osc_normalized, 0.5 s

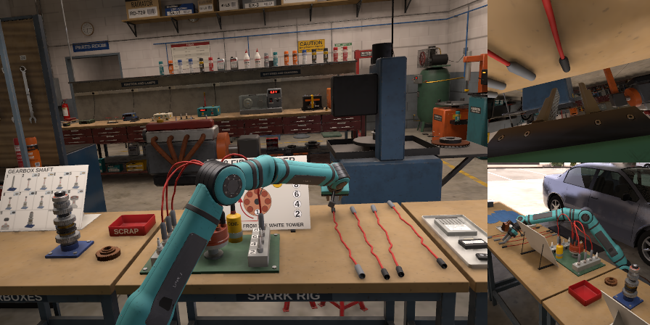R 1033 -413 58, 73 17 -66, -23 97 0, 38. Base. Camera -539 -661 598, 90 38 -22, 37 -93 -7

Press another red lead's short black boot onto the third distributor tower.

[-0.011, 0.007, -0.269, 0.001, 0.001, -0.021, 0.31, 0.000, 0.000, 0.000]
